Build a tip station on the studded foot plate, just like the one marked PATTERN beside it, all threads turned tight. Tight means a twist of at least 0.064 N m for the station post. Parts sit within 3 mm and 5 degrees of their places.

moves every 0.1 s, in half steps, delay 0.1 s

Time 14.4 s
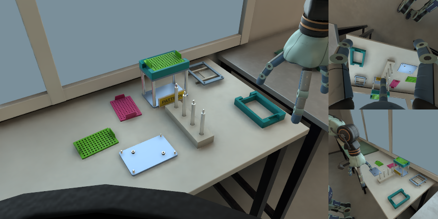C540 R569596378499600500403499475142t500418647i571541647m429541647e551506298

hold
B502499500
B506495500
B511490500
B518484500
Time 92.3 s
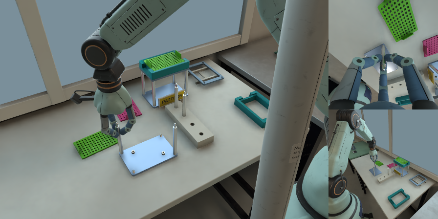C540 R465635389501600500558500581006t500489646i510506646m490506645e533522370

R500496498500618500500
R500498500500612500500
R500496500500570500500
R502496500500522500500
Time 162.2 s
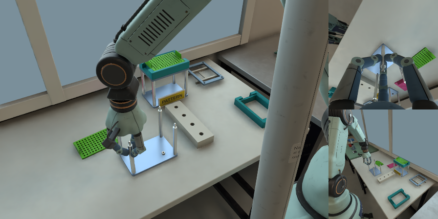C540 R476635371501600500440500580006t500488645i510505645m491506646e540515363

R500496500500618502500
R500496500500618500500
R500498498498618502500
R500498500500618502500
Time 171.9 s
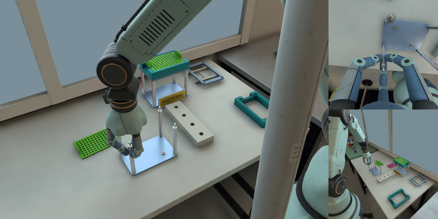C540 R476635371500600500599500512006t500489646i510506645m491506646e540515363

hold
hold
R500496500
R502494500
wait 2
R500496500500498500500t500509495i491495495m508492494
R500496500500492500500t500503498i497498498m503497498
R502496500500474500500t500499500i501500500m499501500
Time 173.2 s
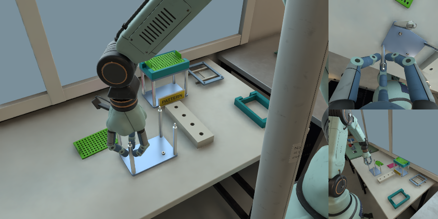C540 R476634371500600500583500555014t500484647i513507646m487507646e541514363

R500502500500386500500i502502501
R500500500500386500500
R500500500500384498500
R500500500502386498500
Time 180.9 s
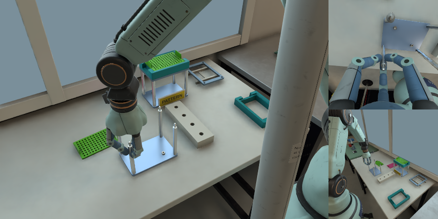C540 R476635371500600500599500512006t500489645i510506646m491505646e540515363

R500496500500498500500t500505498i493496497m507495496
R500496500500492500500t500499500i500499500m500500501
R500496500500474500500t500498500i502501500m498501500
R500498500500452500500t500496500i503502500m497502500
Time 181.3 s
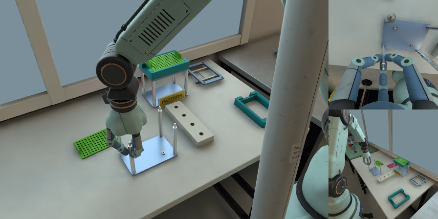C540 R476635371500600500599500514008t500488646i511506646m490506647e540515363

R500500500500422500500t500494500i505503499m494504499
R500500500500396500500i505503500m493504499
R500500500500386500500m495503500
R500500500500380498500t500499501i501501501
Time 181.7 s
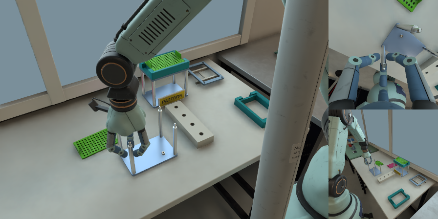C540 R476634371500600500577500564019t500482646i515509646m485509646e540514363

R500500500500382498500m500500501
R500500500500382500500
R500500500500384500500
R500500500500380500500
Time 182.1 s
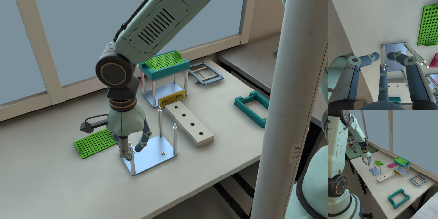C540 R476634371500600500498500600022t500481647i516510647m483510647e540514363

R500500500500382498500
R500500502500380498500
R500500500500382500500
R500500500500380500500
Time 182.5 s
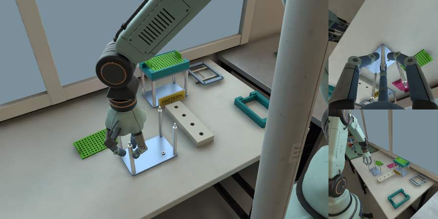C540 R476634371500600500421500561022t500481647i516510647m483510647e540515363

R500500500500382500500
R500500500500380498500
R500500500502380498500
R500500500502382500500
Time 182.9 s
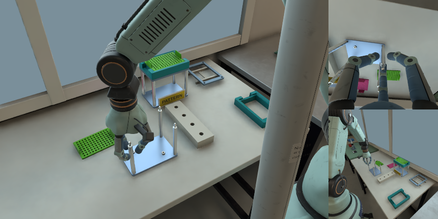C540 R476634371500600500403500475022t500481647i516510647m483510647e540515363

R500500500500382500500
R500500500500392500500
R500500500500430500500
R500500500500474500500
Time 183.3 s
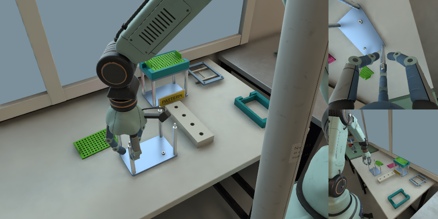C540 R476634371500600500455500410022t500481647i516510647m483510647e540514363

hold
hold
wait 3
R500502500
hold
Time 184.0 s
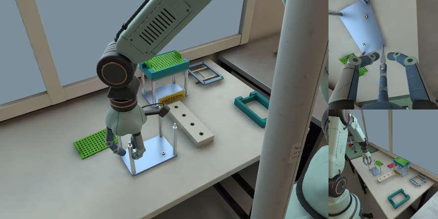C540 R476634371500600500466500406022t500481647i516510647m483510647e540514363

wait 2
Rt500506500i495497500m505497500
hold
R500500500500502500500t500506500i495497500m505497500
Rt500506500i495497500m506497500
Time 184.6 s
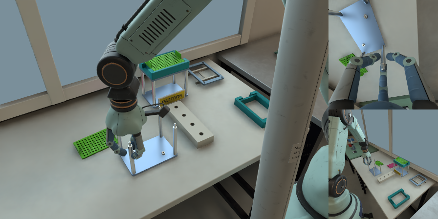C540 R476634371500600500466500406015t500485647i513508647m486508647e540514363

R500500500500504500500t500504500i495497500m505497500
R500500500500514500500t500500499i499499499m506496499
R500500500500548500500t500506497i494496496m506496496
R500502500500582500500t500513493i486492490m514491490
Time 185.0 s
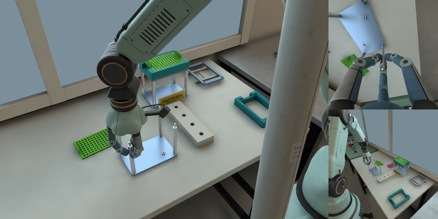C540 R476634371500600500461500408008t500488648i511506648m490506648e540514363

R498500500500598500500t500519490i478488485m521488484
R498498500500602500500t500519489i477487484m522487484
R498498500500604500500m521487484
R498498502500602502500
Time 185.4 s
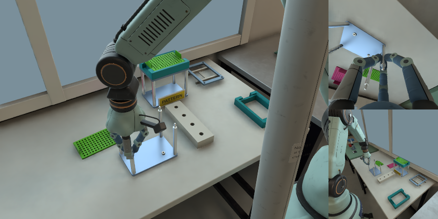C540 R476635371500600500411500454005t500489647i510505646m492506647e540515363

R498498502500602502500i478488485
R498498502500600502500
R498498502500580502500
R498498502500554500500
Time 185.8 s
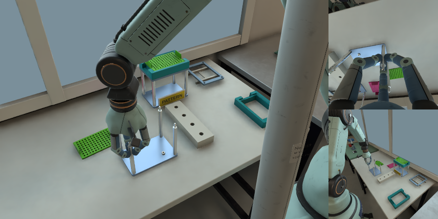C540 R476635371500600500404500528005t500489647i510505646m492505646e540515363

R498498502498544500500
R500498502500542502500
R500498502500542502500
R498498502500540500500
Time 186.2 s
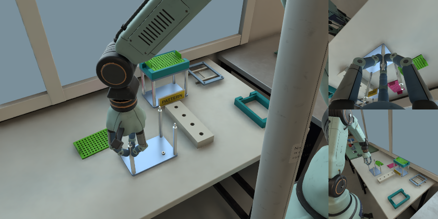C540 R476635371500600500421500562005t500489647i510505646m492505646e540515363

R500498502500540500500
R500498502500542502500i477489485m520486485
R500498502500542502500
R500498502500542500500
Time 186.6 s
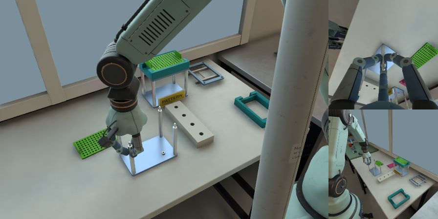C540 R476635371500600500444500583005t500489647i510505646m492506646e540515363

R500498502500540500500
R500498502500542500500
R500498502500542500500
R500498502500542500500i476490484m518484485
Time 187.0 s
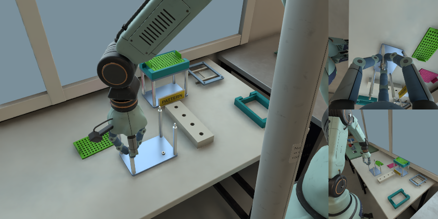C540 R476635371500600500473500596005t500489647i511504647m493506646e540515363

R500498502500542500500
R500498502500542500500t501519489i475492484m517483485
R500498502500542502500
R500498502502542502500
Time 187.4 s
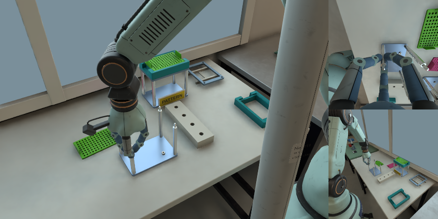C540 R476635371500600499504501600005t500489647i512503647m494507646e540515363

R500498502500542500500t501519489i473494484m515482486
R500498502500542500500
R500498502500542500500t501519489i472496484m513481486
R500498502500542500500t501519489
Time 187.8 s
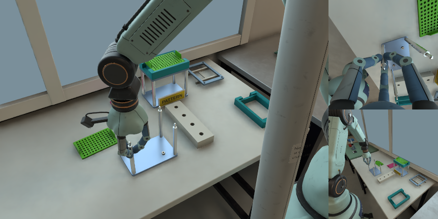C540 R476635371500600500535500594005t500489647i512502646m495507646e540514363

R500498502500542500500t501519490i472497484m513480487
R500498502500544500500t501519489i471498484m512479487
R500498502502544500500t502519489
R502498500502542500500t502519489i471499484m512477486
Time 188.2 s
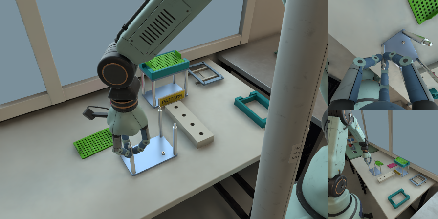C540 R476635371500600499563500578005t500489647i512501646m495508646e540515363

R504498499500542500500t502519489i472501485
R504498499500544500500t502519489i471502484m511475485
R504498499500544500500t502519489m510474485
R504498499500542500500t502519489i470503484
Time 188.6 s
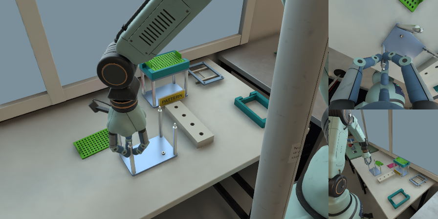C540 R476635371500600500584500554005t500489647i511500646m495508646e540515363

R504498499500542500500t502519489i470504484
R504498497500540500500t502519489i471504485m511474485
R504498497500524500500t502519489i472505485
R504498497500508500500t502519489
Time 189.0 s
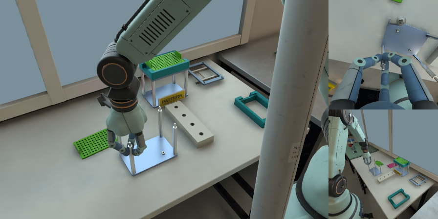C540 R476635371500600500597500526005t500489647i510499646m495509646e540515363

Rt503519489
Rt503519489
Rt502515492i479501489m511480488
Rt501505497i493500497m504494497
R505498497500502500500t500499500i501501500m499500500
Rt500497500i502503500m496501500
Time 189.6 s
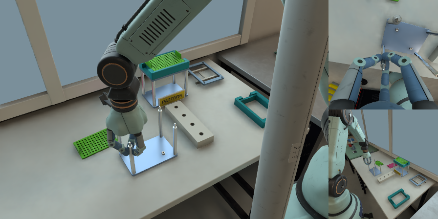C540 R476635371500600500597500522006t500489647i511498645m496510646e540514363

R504494497500502500500t500495500i503504500m494502500
R502478500t500484499i513512500m481506500
R502458502t500472499i525520499m473510501
R515440513500496498500t500466499i531525499m467514501
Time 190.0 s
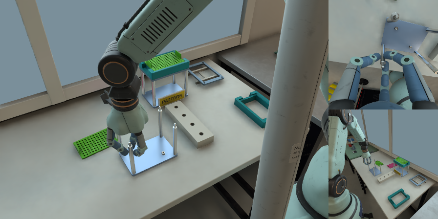C540 R476633371500600500598500520018t500482647i516502646m490512646e542514362

R531434530500494498500t500465499i532523500m465517500
R555456556500494500500t500465500i531521501m465519500
R575484574500494500500t500468500i528517500m469517499
R583498583500494498500t500480500
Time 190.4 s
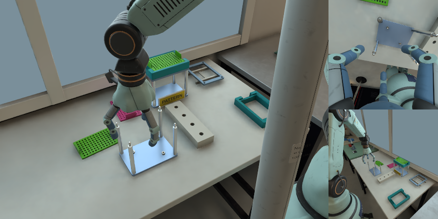C540 R483621377500600500597501524105t500438647i553530647m449530648e552508363

R583500583502494498500m490505499
R582500581502494500500t500498500
R583500583
R582500581502496498500
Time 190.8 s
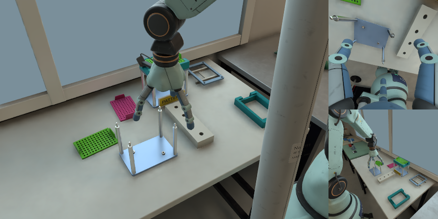C540 R501621395499600499596501528142t500418647i571541646m429541646e563505365

R583500583502494498500
R583500583502494498500
R583500583502494498500
R582500581502494498500
